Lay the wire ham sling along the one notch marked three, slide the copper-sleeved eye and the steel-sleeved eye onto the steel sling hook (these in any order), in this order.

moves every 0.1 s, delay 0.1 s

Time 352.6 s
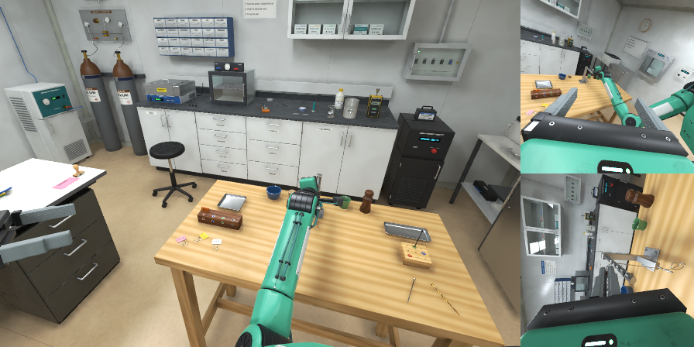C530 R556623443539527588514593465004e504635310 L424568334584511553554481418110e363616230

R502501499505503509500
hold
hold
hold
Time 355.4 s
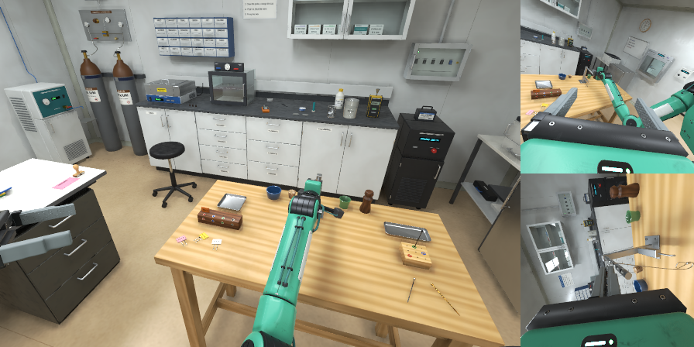C530 R557624441540526588492597475004e506637308 L424568334584511553554481418110e364616230

hold
R503499499
R504499499
R506499499
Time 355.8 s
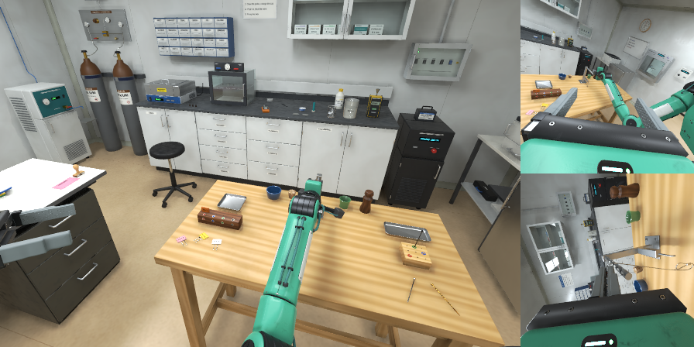C530 R557624441540526588492597475004e506637308 L424568334584511553554481418110e364616230

R508499498
R509499498
R509499498
R507500498
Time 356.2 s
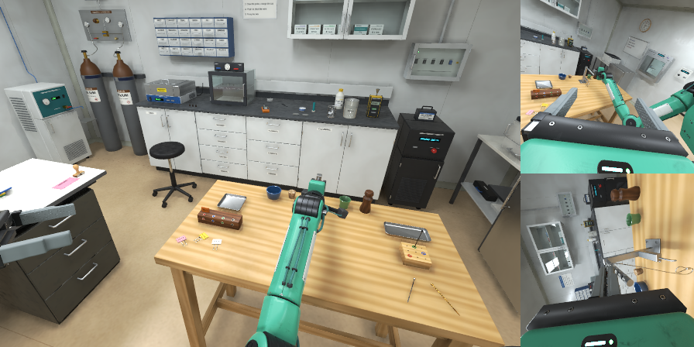C530 R560624440540526588492597475004e508638309 L424568334584511553554481418110e363616230

R506500498
R505500499
hold
R502500499
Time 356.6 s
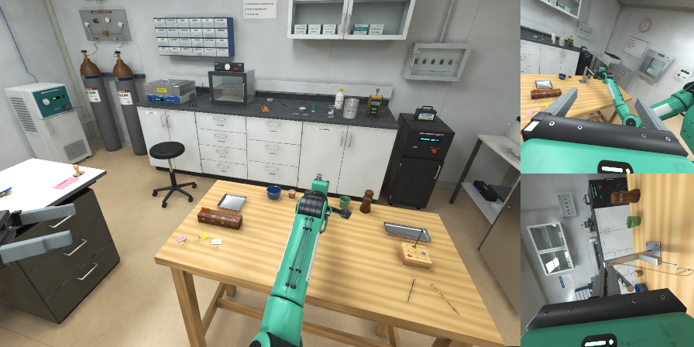C530 R562624440540526588492597475004e509639309 L424568334584511553554481418110e363616230

hold
hold
hold
hold
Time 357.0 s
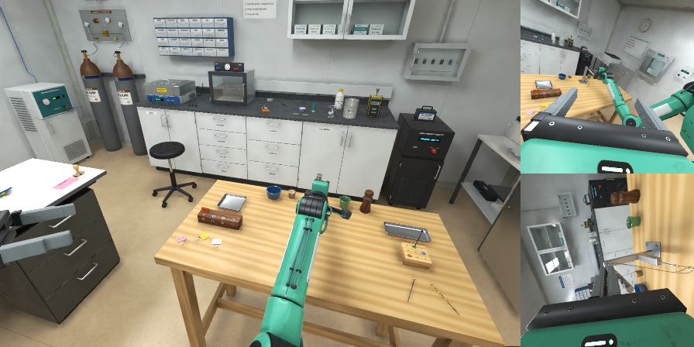C530 R562624440540526588492597475004e510639309 L424568334584511553554481418110e363616230

hold
hold
hold
hold
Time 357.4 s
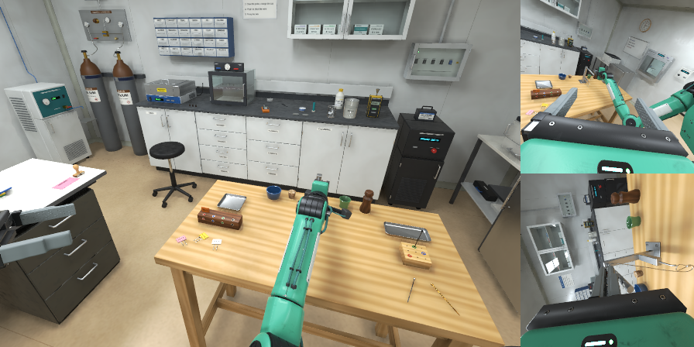C530 R562624440540526588492597475004e510639309 L424568334584511553554481418110e363616230

hold
R502499499
R503499499
R504499500
